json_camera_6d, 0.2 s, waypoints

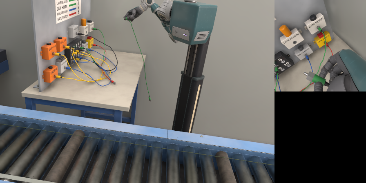R -82 -539 1840, -51 79 -33, -65 -11 75, 1, tips 20 35 106, 18 57 108, 6 45 63, -10 43 56, -22 42 51. Base. Camera 1486, 9 -90 -43
{"arm": {"position": [-0.082, -0.539, 1.840], "rotation": [-0.556, -0.600, -0.575, -0.653, -0.112, 0.749], "gripper": 0.001, "thumb": [0.020, 0.035, 0.106], "index": [0.018, 0.057, 0.108], "middle": [0.006, 0.045, 0.063], "ring": [-0.010, 0.043, 0.056], "little": [-0.022, 0.042, 0.051]}, "base": [0.000, 0.000, 0.000]}

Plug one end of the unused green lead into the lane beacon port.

{"arm": {"position": [-0.118, -0.540, 1.846], "rotation": [-0.658, -0.574, -0.487, -0.522, -0.118, 0.845], "gripper": 0.000, "thumb": [0.022, 0.063, 0.085], "index": [0.025, 0.029, 0.084], "middle": [0.006, 0.045, 0.063], "ring": [-0.011, 0.043, 0.055], "little": [-0.021, 0.042, 0.051]}, "base": [0.000, 0.000, 0.000]}
